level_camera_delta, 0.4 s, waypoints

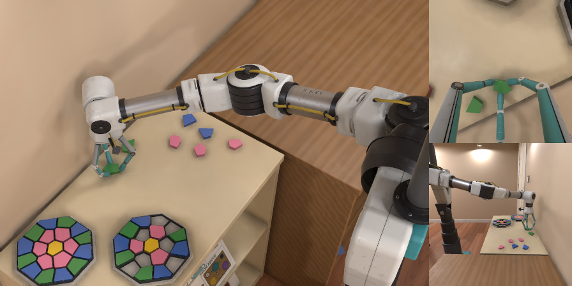R -267 1404 1032, 0 100 0, -100 0 7, 32, tips 0 -22 200, 21 12 200, -19 11 200. Base. Camera 1418, 1 78 62, 100 -1 0

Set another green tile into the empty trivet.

R500494498500499501482t500511496i485492495m514492495 B500500500
